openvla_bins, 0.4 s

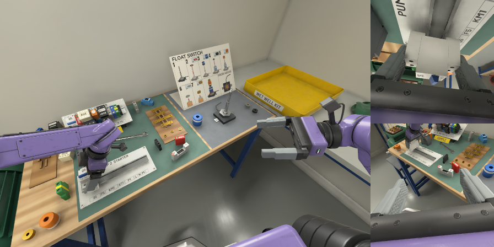R 223 40 419, -92 9 38, 20 -73 66, 94. L -352 193 540, -49 78 39, 51 62 -60, 84. Base. Camera 587, 0 -69 -72

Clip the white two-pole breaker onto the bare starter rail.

128 128 128 128 128 128 255 124 137 133 128 128 128 199 128 128 128
